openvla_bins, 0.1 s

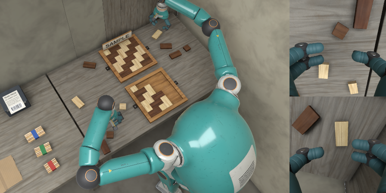R 86 -415 1729, -5 47 88, -82 -52 23, 43, tips 0 -31 130, 12 30 131, -12 30 131. L -173 140 1417, -5 47 88, -88 39 -27, 44, tips 0 31 130, 12 -30 131, -12 -30 131. Base. Camera 1423, 5 -47 -88

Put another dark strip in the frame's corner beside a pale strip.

128 129 130 128 128 128 88 128 128 128 128 128 128 128 128 128 127 131 129 128 128 128 90 128 128 128 128 128 128 128 128 128 128 128 128
